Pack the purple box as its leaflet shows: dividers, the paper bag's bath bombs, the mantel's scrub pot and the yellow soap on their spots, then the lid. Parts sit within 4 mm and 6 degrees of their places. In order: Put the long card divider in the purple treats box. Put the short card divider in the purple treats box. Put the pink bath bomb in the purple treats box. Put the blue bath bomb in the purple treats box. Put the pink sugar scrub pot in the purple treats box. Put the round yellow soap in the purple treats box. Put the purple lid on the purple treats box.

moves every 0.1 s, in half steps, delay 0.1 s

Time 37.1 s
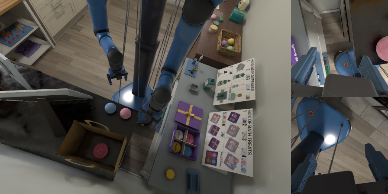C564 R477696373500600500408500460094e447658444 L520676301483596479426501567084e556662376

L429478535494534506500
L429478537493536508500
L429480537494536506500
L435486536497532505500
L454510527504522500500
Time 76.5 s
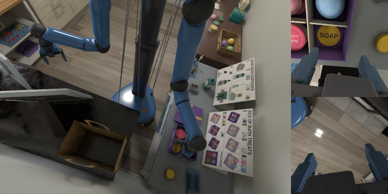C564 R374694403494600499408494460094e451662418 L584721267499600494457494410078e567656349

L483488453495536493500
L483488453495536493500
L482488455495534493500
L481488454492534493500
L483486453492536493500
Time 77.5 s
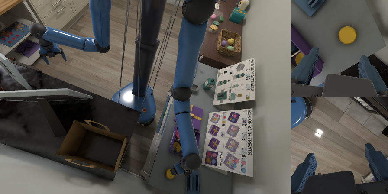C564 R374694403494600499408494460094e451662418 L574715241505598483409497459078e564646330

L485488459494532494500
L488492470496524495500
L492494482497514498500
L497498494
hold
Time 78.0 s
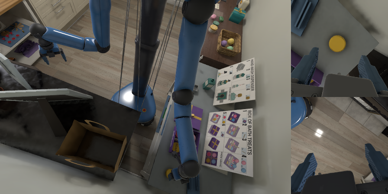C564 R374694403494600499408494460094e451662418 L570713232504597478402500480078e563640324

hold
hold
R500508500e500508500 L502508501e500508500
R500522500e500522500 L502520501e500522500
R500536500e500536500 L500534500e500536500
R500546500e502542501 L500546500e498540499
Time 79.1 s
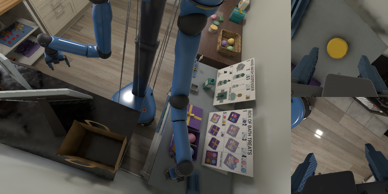C564 R374710404494600499408494460094e452676418 L570729232504597477402499480078e563653323

R500540500e500540500 L500540500e500540500
R500540500e500540500 L500538500e500540500
R502538501e500540500 L500538500e499540502
R502530501e498540499 L500530500e499542502
R500516500e496530500 L499516502e500534504
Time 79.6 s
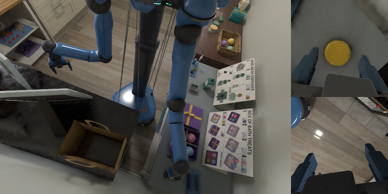C564 R374721404494600499408494460094e452687418 L570740232504597477402499480078e563664323

hold
L500500500
hold
hold
hold
L502508501501500498500
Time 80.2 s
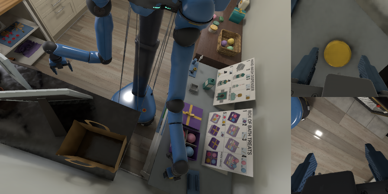C564 R374722404494600499408494460094e451691418 L570741232504597477402499480078e563669323

L503518502
L503526502
L503530502
L502522501
L500512500
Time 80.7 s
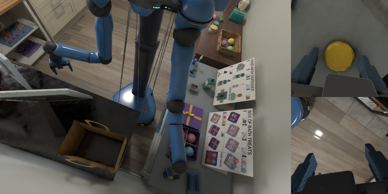C564 R374722404494600499408494460094e451691418 L571747232505597478402500480078e563667322

L500504500
hold
L499500502500500500494
hold
hold
hold
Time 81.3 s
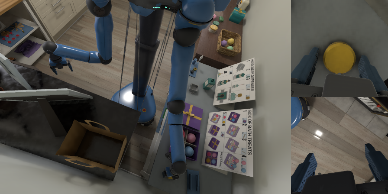C564 R374722404494600499408494460094e451691418 L571748232505597478402500480078e563667321

hold
L500498500500500500494
hold
L500500500500500500494
hold
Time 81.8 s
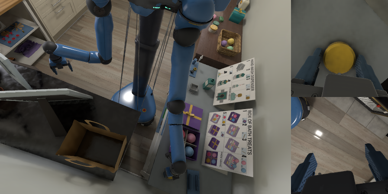C564 R374722404494600499408494460094e451691418 L571748232505597478402500480060e563667321

L500500500500500500494
hold
L500500500500500500494
hold
L502500501500500500494
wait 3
L500490500
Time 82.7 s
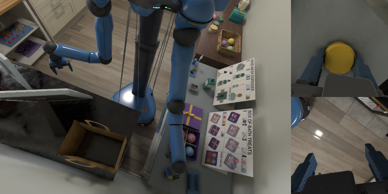C564 R374722404494600499408494460094e451691418 L571748232505597478402500480056e563667321

L500474500
L501448503
L504426514502496501500
L513420538504490500500
L523426560506484501500
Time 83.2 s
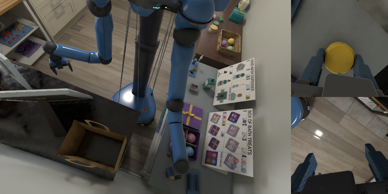C564 R374722403494600499408494460094e451691418 L571738233505597478402500479056e563670325

L528432572506480501500
L530438575508480502500
L532458579510478503500
L533480582510476503500
L535506587508476502500
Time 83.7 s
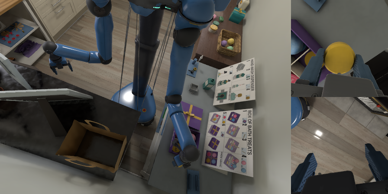C564 R374722404494600499408494460094e451691418 L579720253506599485408500462056e565679339

L535524587508476502500
L529526573508478502500
L522518550506484501500
L510510527
L502504508502498501500
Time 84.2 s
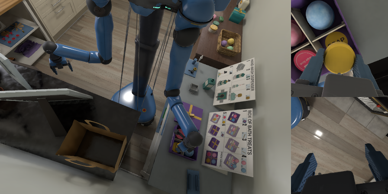C564 R374722404494600499408494460094e451691418 L587724273506600492417501444056e566685353

hold
hold
L501508498
L501520498
L501534498500502500500
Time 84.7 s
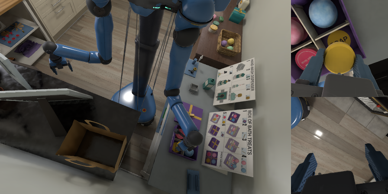C564 R374722403494600499408494460094e451691418 L587726274506600493418501443056e566686353

L501544498
L500550500
L500550500
L499550502
L499546502
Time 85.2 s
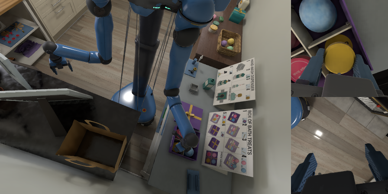C564 R374722403494600499408494460094e451691418 L587738273506600493417501444056e566686355

L500532500
L500518500
L500510500
L500506500
hold
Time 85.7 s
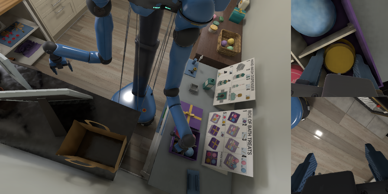C564 R374722403494600499408494460094e451691418 L587746273506600493417501444056e566686355

hold
L500500500502500501510
L500500500502500501505
hold
hold
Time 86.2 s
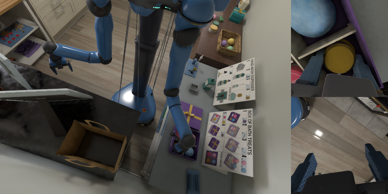C564 R374722404494600499408494460094e451691418 L587747273505600494417501444056e566686355

hold
hold
L500498500
L500490500
L500480500
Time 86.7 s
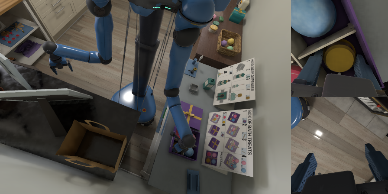C564 R374722403494600499408494460094e451691418 L587746273505600494417501444061e566686355

L500464500
L501448503500500500494
L504432509500496500500
L509426519502492501500
L522444545502484501500
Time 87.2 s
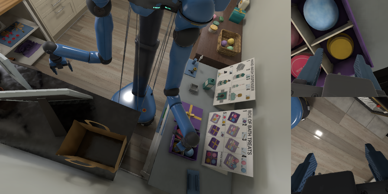C564 R374722403494600499408494460094e451691418 L588733275505600494418501442056e566686355

L535470574502474504494
L542484587504468505500
L544488591505468503495
L544492591503472502500
L545496589502474504500
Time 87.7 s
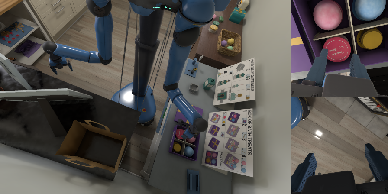C564 R374722404494600499408494460094e451691418 L598725296504600497435500424044e566689366

L548500588502476504500
L549502587503478502500
L550504589503478502500
L551506588503480502500
L548508584503482502500
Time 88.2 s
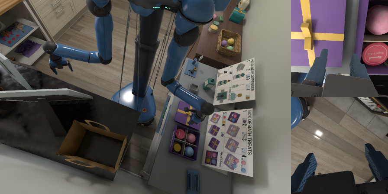C564 R374722404494600499408494460094e451691418 L611725320500600499453499412044e562691379

L542512578502482501500
L532526556502486501500
L520542533502492501500
L508542514
L502532504
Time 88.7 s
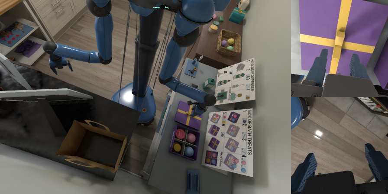C564 R374722404494600499408494460094e451691418 L619732335498600500464499407044e559691383

L502518501
hold
hold
hold
L500506500
L500514500
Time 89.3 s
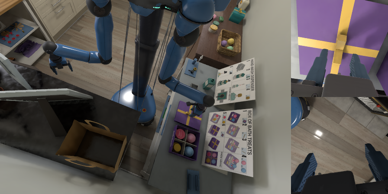C564 R374722404494600499408494460094e451691418 L619736336499600500464500407044e558691384

L500524500499500497500
L502530501
L502528501
L500524500
L500516500
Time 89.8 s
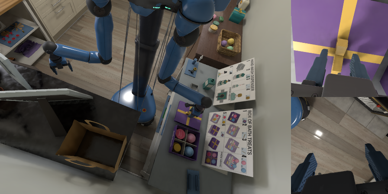C564 R374722404494600499408494460094e451691418 L620742336500600500464500407044e557691385

L500508500
hold
hold
L500498500500498500460
L500500500500498500460
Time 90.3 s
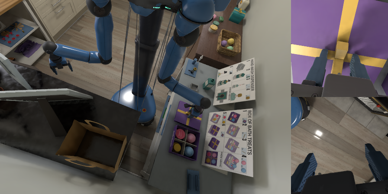C564 R374722404494600499408494460094e451691418 L619744336500600500465500407044e557691385

L501500498500500500460
L501500498500500500460
hold
hold
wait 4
L502490501498500496500
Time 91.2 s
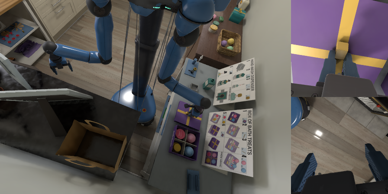C564 R374722404494600499408494460094e451691418 L620744335500600500465500406018e557691385

L503474499493500491500
L504448498491500488500
L505424496489500487500
L511408490487500486500
L515402483487498486500
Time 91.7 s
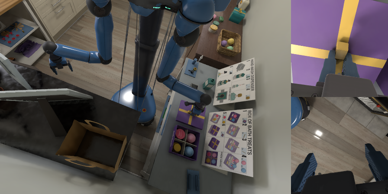C564 R374722404494600499408494460094e451691418 L621733335509599493465497406018e554691387

L518402481487498486500
L518404481487498486500
L517412480487494486500
L513422478485492486500
L510436476484488491500
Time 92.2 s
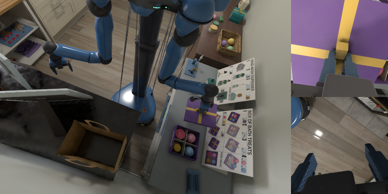C564 R374722403494600499408494460094e451691418 L625707330523596482467490406018e558691384

L509450473484486495500
L507468469487482499500
L502484469488478505500
L498500468491474511500
L496512467494472515500
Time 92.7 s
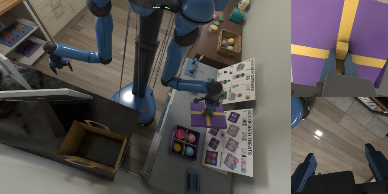C564 R374722404494600499408494460094e451691418 L627695322530592474482478404018e563691380

L494518466495472516500
L494522466496470519500
L494522466498468520500
L494522466499468518500
L493522468500470516500
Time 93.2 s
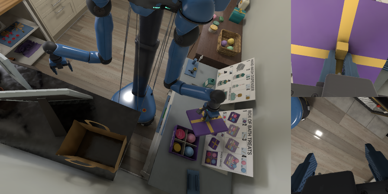C564 R374722404494600499408494460094e451691418 L625700313521595478514474404018e568690374

L493522468503470515500
L492524465503468515500
L492522465501466514500
L494522466502466513500
L494522466505468512500
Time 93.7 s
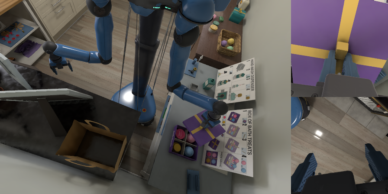C564 R374722403494600499408494460094e451691418 L624707303513598485546480414018e572688367

L493522468505468512500
L493522468505466512500
L493522468507466511500
L493522468508468510500
L493522468509468508500
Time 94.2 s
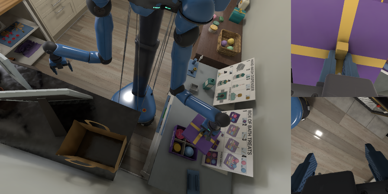C564 R374722404494600499408494460094e451691418 L622714294505600493574492433018e576686358

L495520469509466508500
L496520467506466506500
L495520465501468503500
L496518472498474499500
L498512480498482499500
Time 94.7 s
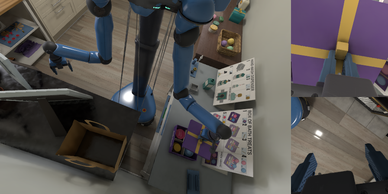C564 R374722403494600499408494460094e451691418 L620720285500600501591501459018e580682350

L499504490500490500500
L499500497
hold
hold
L487498502498500499500
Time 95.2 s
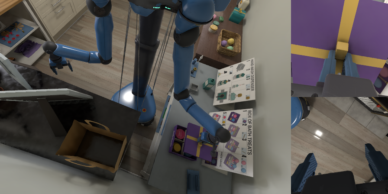C564 R374722403494600499408494460094e451691418 L620722282500600501595500468018e580681348

L470496503497500498500
L453496505495500497500
L440496507494498499500
L435496508492498498500
L439498506492500498500
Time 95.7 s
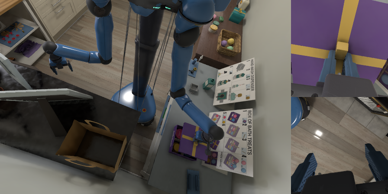C564 R374722403494600499408494460094e451691418 L610722283502600497595497468018e574685353

L456506504497500498500
L476516502498500499500
L490520501
L497520501
L503512495
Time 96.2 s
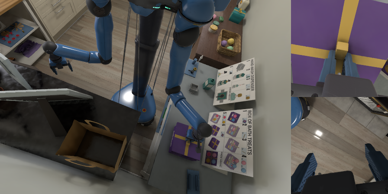C564 R374722403494600499408494460094e451691418 L600724284504600493595494469018e569687359

L505504491
L505500491
L504502493502500501500
L503504495503500502500
L502506497503500502500
